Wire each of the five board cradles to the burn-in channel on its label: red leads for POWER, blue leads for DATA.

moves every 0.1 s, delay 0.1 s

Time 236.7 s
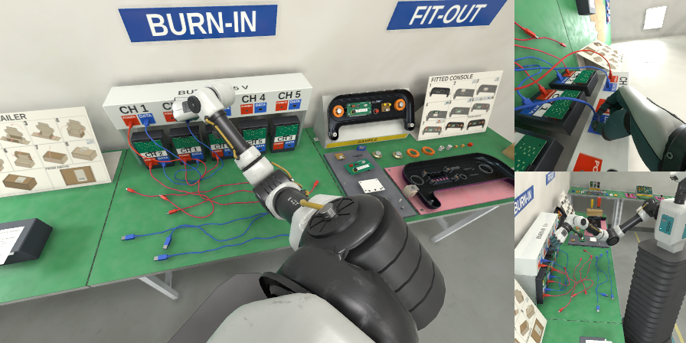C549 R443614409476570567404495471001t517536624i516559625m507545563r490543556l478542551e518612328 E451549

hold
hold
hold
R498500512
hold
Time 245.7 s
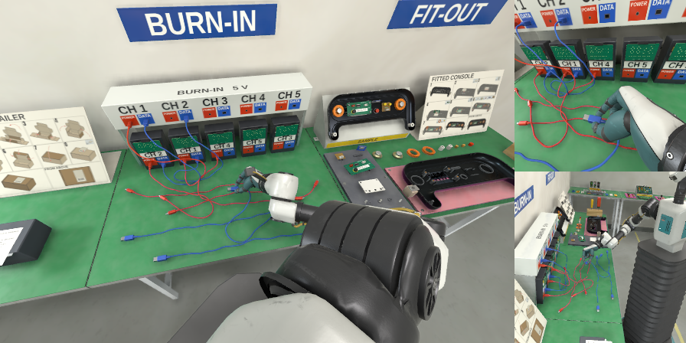C549 R492654363436576501502500600003t515533624i516558625m506545563r490543556l478542551e590606295 E451549

R530501523500527500500
R529501523500527500500
R529501524500527500500
R529501524500527500500
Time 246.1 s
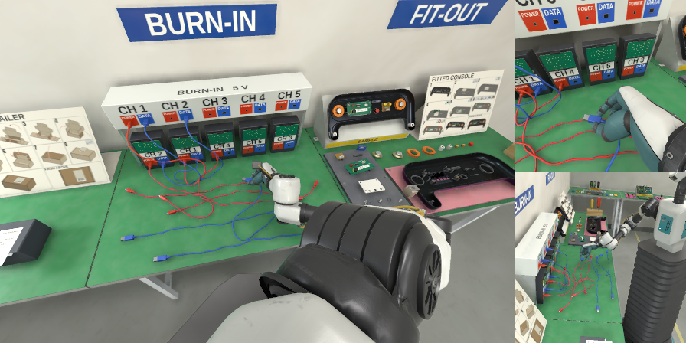C549 R504655373440576524538500593003t515533624i516558625m506545563r490543556l478542551e590606295 E451549

R530502524500527499500
R530503525500527499500
R529503525500527499500t503517495
R530503527500527500500
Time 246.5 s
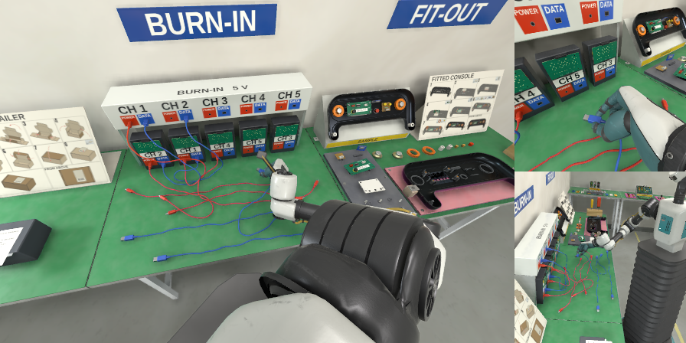C549 R517656384453576544568500573003t516533624i516558625m506545563r490543556l478542551e586610296 E451549

R530503528500527500500
R531504530500526500500
R530505531500525499500
R531506533500525499500t502515495i503486495
